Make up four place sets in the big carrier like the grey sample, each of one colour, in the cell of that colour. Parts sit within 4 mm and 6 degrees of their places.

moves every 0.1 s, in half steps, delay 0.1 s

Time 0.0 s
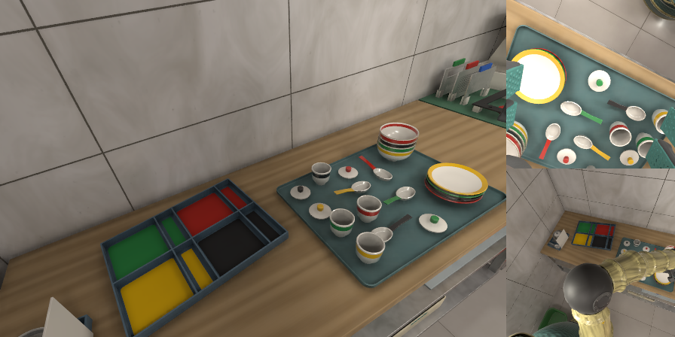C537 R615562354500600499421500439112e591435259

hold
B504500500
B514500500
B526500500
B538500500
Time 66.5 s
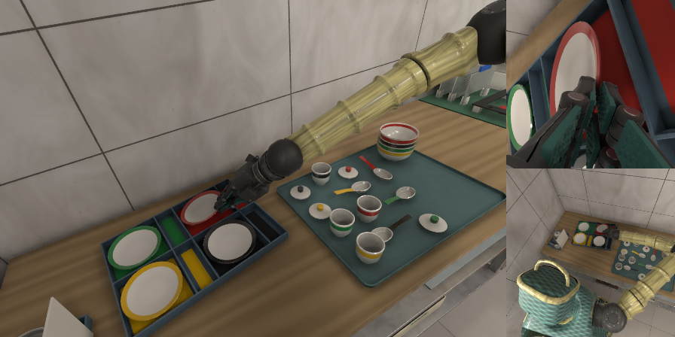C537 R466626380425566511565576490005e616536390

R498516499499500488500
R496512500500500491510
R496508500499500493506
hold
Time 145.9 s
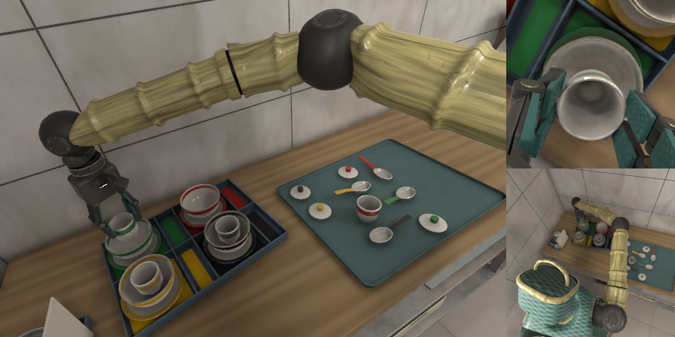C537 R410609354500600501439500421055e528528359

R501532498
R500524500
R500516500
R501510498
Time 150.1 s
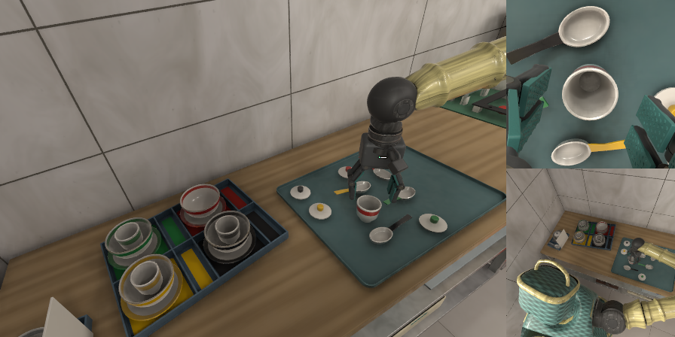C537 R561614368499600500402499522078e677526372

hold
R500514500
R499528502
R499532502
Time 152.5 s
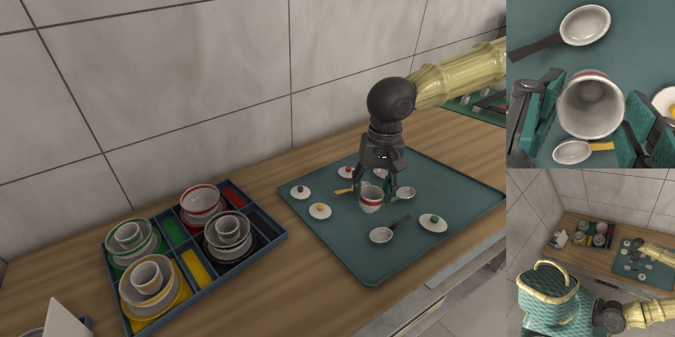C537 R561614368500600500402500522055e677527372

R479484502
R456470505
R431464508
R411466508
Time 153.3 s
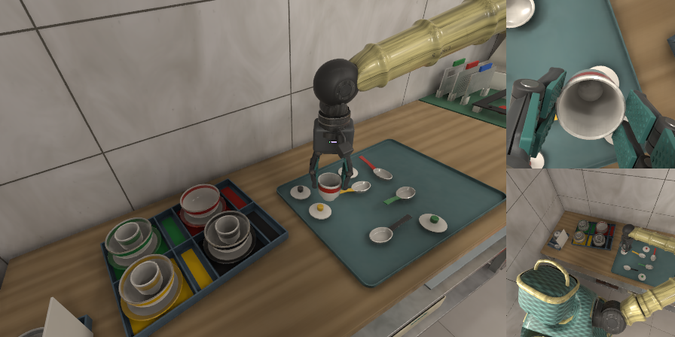C537 R533604372501600500402501521055e651514381

R398482513
R398486513501498503500
R398488513501496503500
R398490513
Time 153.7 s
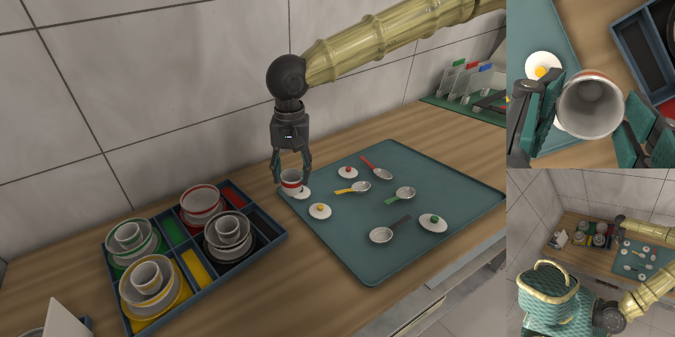C537 R511601375500600500402500519055e628509384

R398492513501498503500
R398494513
R398496513502496501500
R396498512
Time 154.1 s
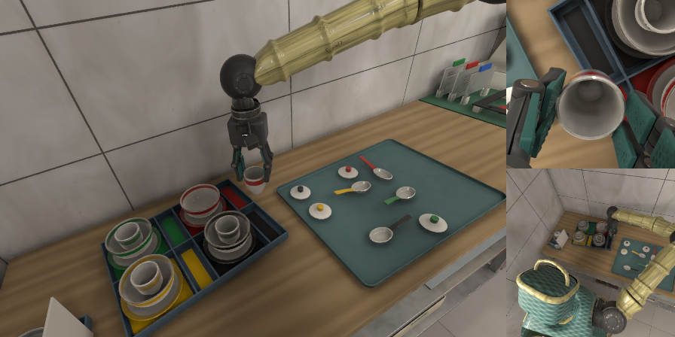C537 R488599379500600499401500517055e606508385

R398502513501498503500
R399508514501498503500
R401512515
R407518513502498501500
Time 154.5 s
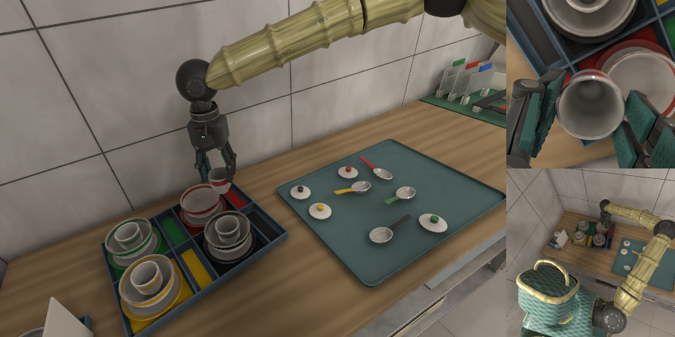C537 R462601382500600499401500515055e578512382

R425522510
R450522508
R478512505
R497504503501500503500
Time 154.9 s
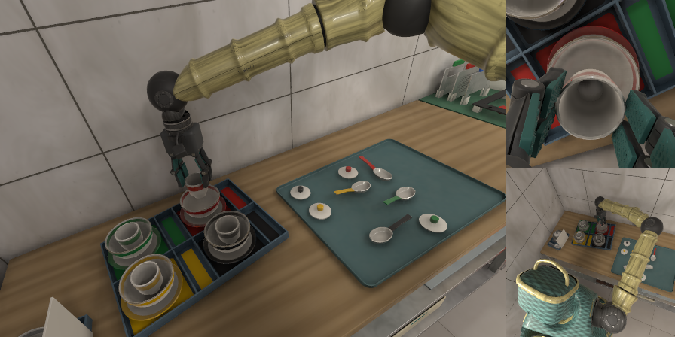C537 R450605384500600499401500514055e567516379

R502500501
hold
R500502500
R501516498
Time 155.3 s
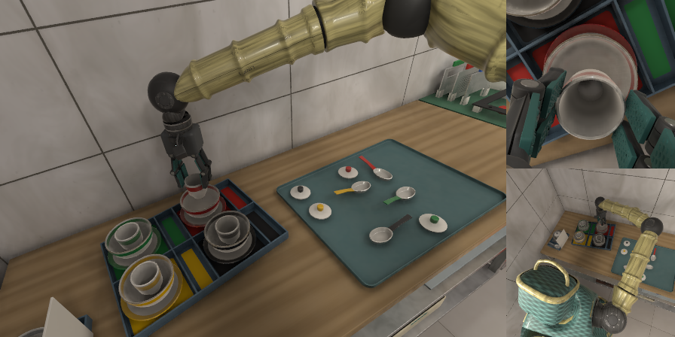C537 R450605384499600500401499514055e567517379

R502530496
R501536498501498498500
R501536498
R501532498
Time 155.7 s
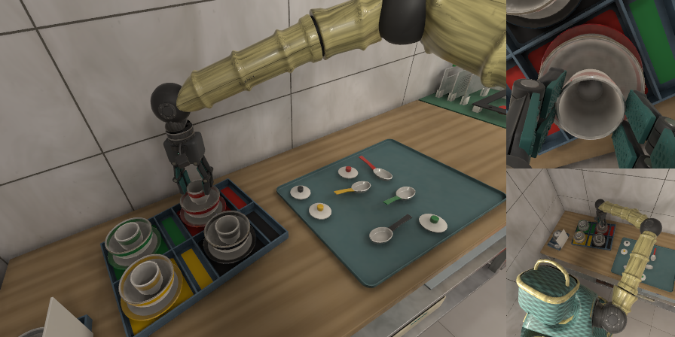C537 R450612383500600500401500513055e566519379

R501526498
R500516500
R500510500
hold
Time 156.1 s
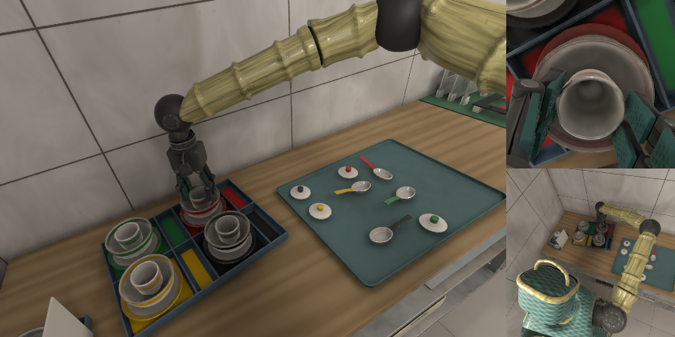C537 R450617383500600500401500513055e565522380

R500502500500500500512
hold
hold
R499500497
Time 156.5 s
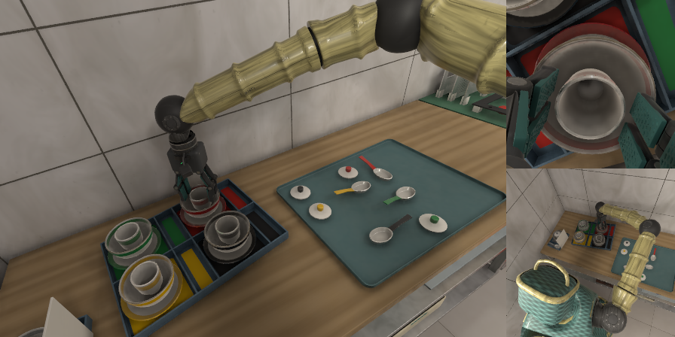C537 R450617384500600500401500513067e565523380

hold
hold
hold
R504480500500502500500
R514460502
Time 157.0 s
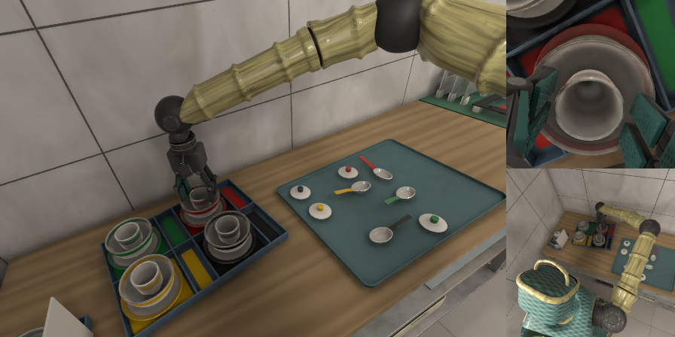C537 R450617383500600500401500513067e564523380

R543452506501496503500
R573460513500490500500
R595476518500486500500
R603488520500482500469
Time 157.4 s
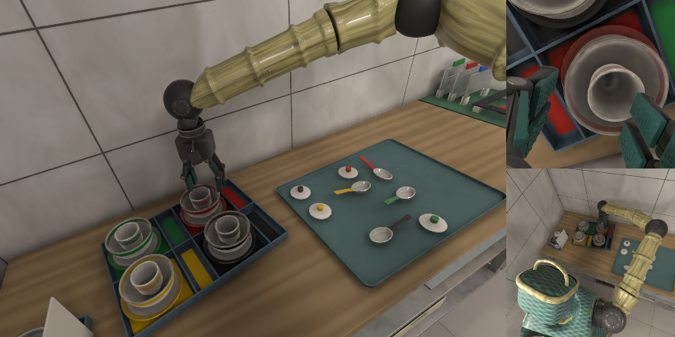C537 R460609385499600501401499510067e575517382

R606500519498480499500
R606504519499480497500
R606512519499478497500
R603518520499478497500
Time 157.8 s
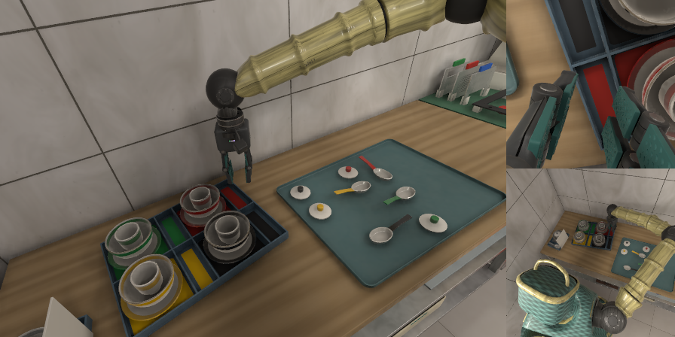C537 R482608389499600501400499496036e598515386

R601522519499480497500e600520508
R599526518498480499500
R597534517500482500500
R589538516501486498500
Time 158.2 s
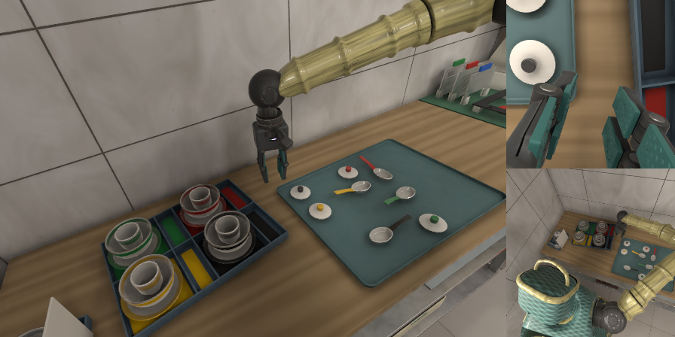C537 R505612393499600500402499479036e620519388

R569538513499490497500
R544534509499492497500
R522520501
R507506499
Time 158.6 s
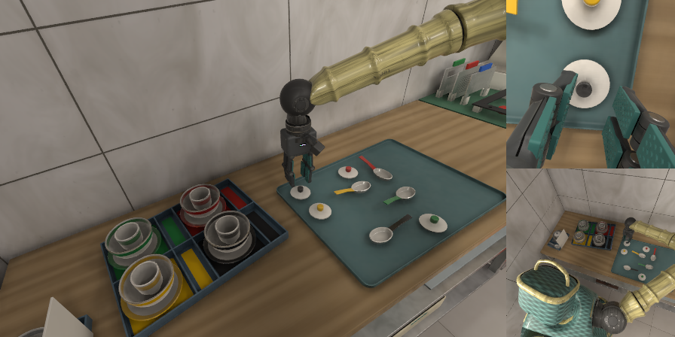C537 R521621396499600500404499471036e634523387

hold
hold
R497512501
R498526504502500501500
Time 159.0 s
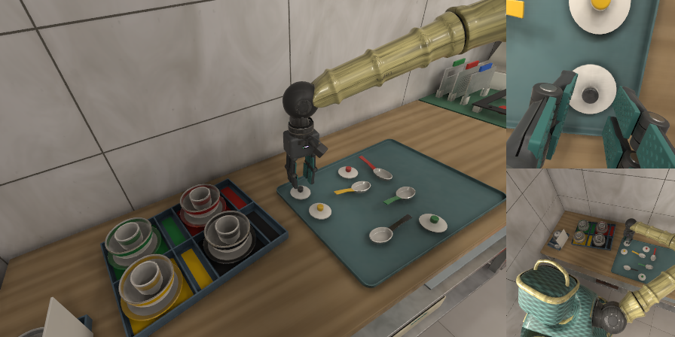C537 R522622396500600500404500470036e635523387

R499532502
R500530500
R500522500
R498516499
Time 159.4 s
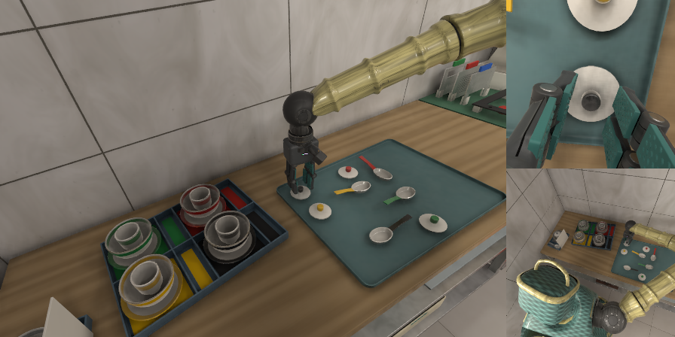C537 R522628396500600500404500470036e633526388

hold
R501502498
R501500498500500500464
hold
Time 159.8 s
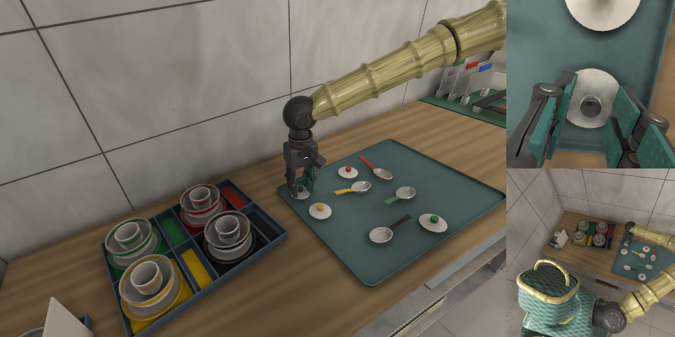C537 R522630396500600500404500470036e633527388

hold
hold
R500496500
R500482500
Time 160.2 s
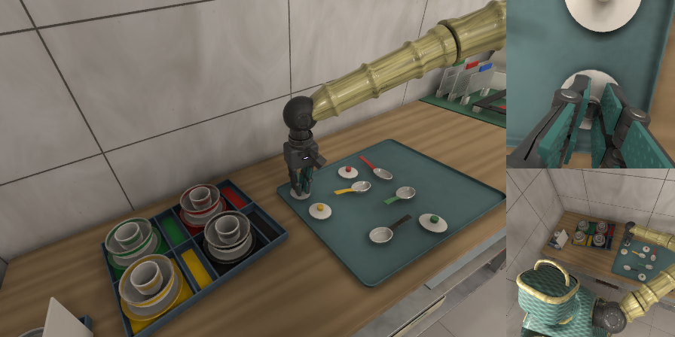C537 R522630396500600500404500470013e633527388

R498468499
R499460497
R499460497
R500474500
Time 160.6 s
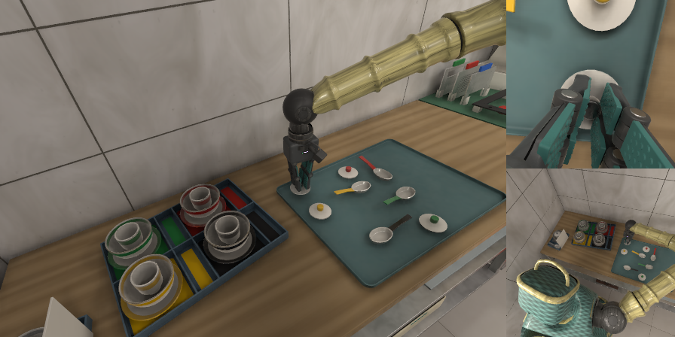C537 R522625396499600500404500470013e634524387

hold
hold
hold
R486478487500498500500
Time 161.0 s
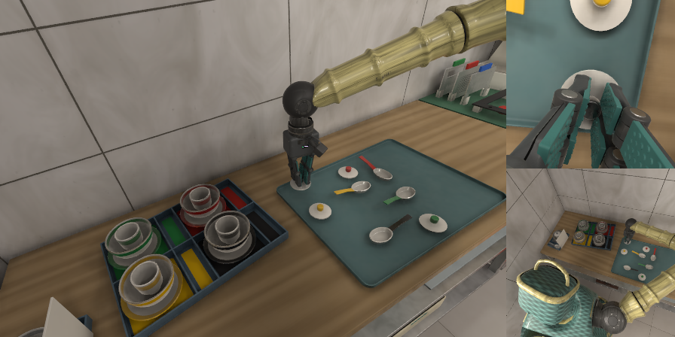C537 R522622396500600500404500470013e634523387

R470458473500496500500
R452450456500492500500e462480501
R436450443500488500500e445478501
R428454437501486498500e436476502
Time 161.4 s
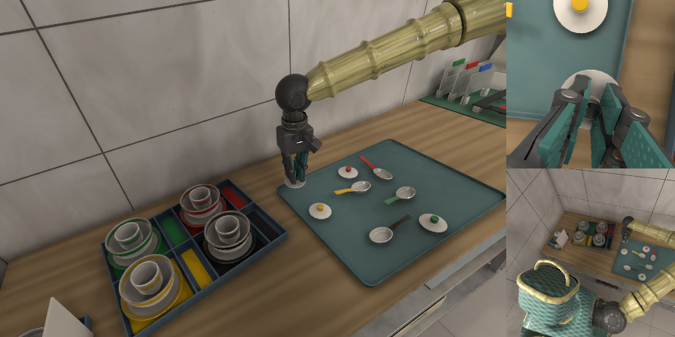C537 R516614391499600500406499467013e630519387

R425458433500482500500e426478499
R424468431498480499500
R422472430498482499500
R420480429499482502500
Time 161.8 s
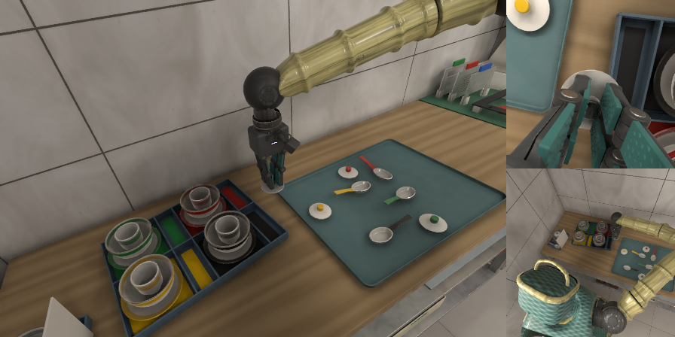C537 R499605377500600500411500455013e614514387

R417486430499482502500
R422496430500484500500
R427508434500486500500
R441520450499490502500
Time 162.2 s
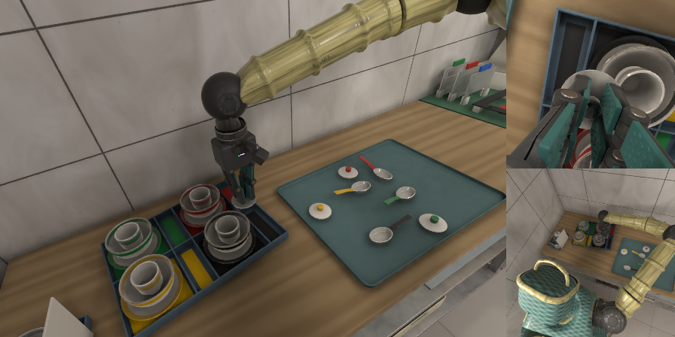C537 R481602362501600500417501444013e594511385

R461526465499494502500
R483516484
hold
hold
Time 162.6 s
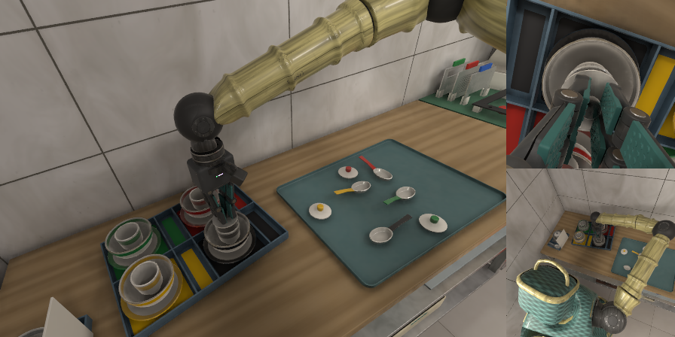C537 R472607354500600500420500439013e583513383

R501500498
hold
hold
R500510500
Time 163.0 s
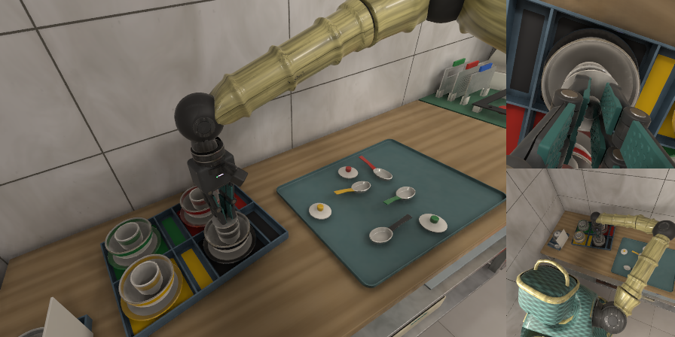C537 R472607353500600500420500439013e583513383

R500518500
R498520499
R498514499
R500510500
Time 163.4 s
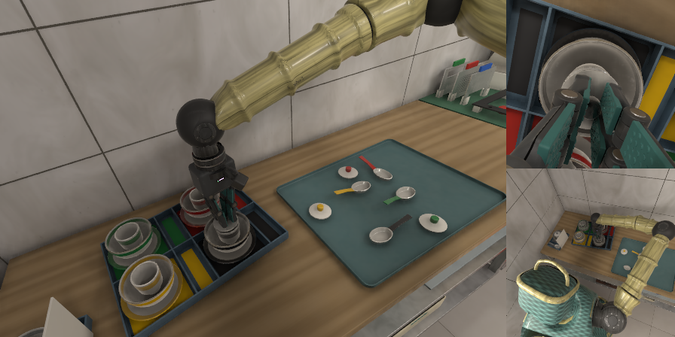C537 R472610353500600500420500439013e582514383

R500506500
hold
R500502500500500500515
hold
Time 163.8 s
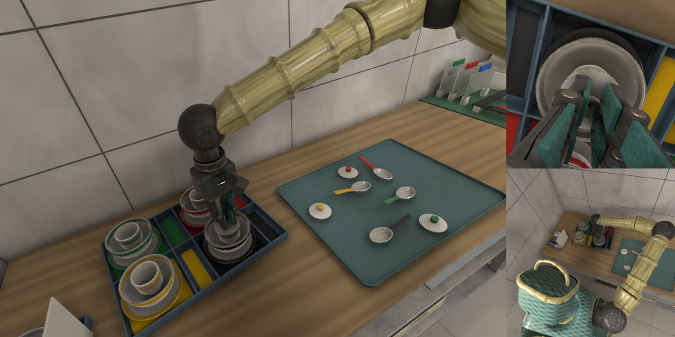C537 R472612354500600500420500439013e582515383

hold
hold
hold
hold
hold
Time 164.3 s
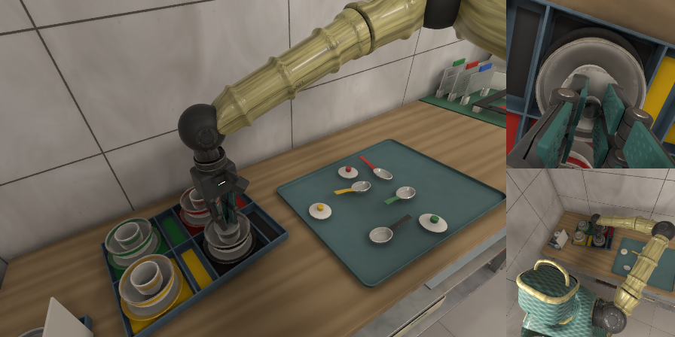C537 R472612354500600500420500439025e582515383

hold
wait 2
R501480498
R506462501502500501500
R533456510502502501500
